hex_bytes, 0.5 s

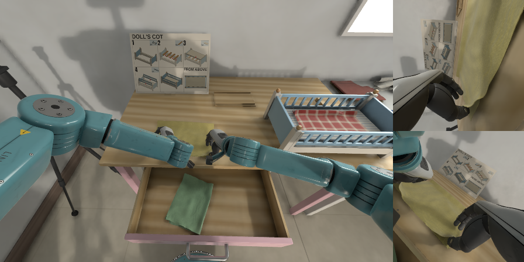R 54 509 356, -22 96 14, -13 -17 98, 28, tips 15 25 124, 21 68 125, 4 68 125. L -164 508 381, -67 73 16, -4 18 -98, 28, tips 15 -25 124, 21 -68 126, 4 -68 125. Base. Head 0 49. Camera 1311, 0 75 66, 100 0 0

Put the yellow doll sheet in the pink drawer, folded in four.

835769698800800800B5A80080080080080080080080080071A8876E3800800800B5C800800800800800800800800800800800800800800
